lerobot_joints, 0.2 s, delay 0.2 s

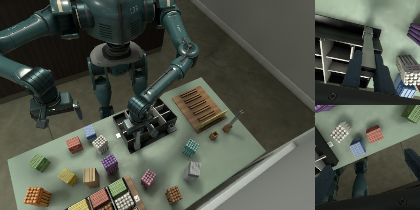R joints 97 56 -83 98 -84 102 -137, 467 -288 324, 0 0 -100, 0 -100 0, 110. L joints 87 2 -94 61 90 -85 72, 529 -29 194, 0 0 -100, 21 -98 0, 18. Torso joints 488. Base. Camera 865 -137 957, -49 26 -83, 32 94 10
{"right_j1.pos": 96.5, "right_j2.pos": 55.7, "right_j3.pos": -82.5, "right_j4.pos": 97.9, "right_j5.pos": -84.5, "right_j6.pos": 102.2, "right_j7.pos": -136.8, "right_grip.pos": 100, "left_j1.pos": 87.4, "left_j2.pos": 1.7, "left_j3.pos": -93.9, "left_j4.pos": 61.1, "left_j5.pos": 89.5, "left_j6.pos": -85.4, "left_j7.pos": 71.7, "left_grip.pos": 16, "t1.pos": 487.7, "forward.pos": 0.0, "left.pos": 0.0, "turn_left.pos": 0.0}

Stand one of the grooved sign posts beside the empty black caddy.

{"right_j1.pos": 96.5, "right_j2.pos": 55.6, "right_j3.pos": -82.5, "right_j4.pos": 97.8, "right_j5.pos": -84.5, "right_j6.pos": 102.2, "right_j7.pos": -136.9, "right_grip.pos": 100, "left_j1.pos": 86.3, "left_j2.pos": 1.5, "left_j3.pos": -94.2, "left_j4.pos": 60.6, "left_j5.pos": 88.7, "left_j6.pos": -84.5, "left_j7.pos": 71.6, "left_grip.pos": 8, "t1.pos": 487.7, "forward.pos": -0.1, "left.pos": 0.0, "turn_left.pos": 0.0}
